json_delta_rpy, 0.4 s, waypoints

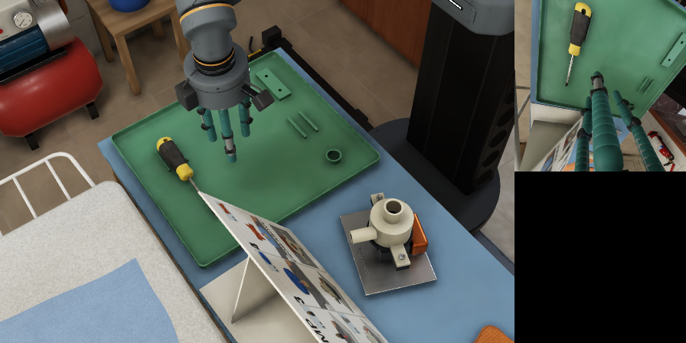R 613 48 925, -2 0 -100, -45 -89 1, 54. Base. Camera 933 727 1862, -28 -51 -81, -83 55 -6

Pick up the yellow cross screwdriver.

{"arm": {"position": {"x": 65.6, "y": -105.0, "z": -37.2}, "rotation": {"roll": -0.1, "pitch": -1.1, "yaw": -27.9}}}
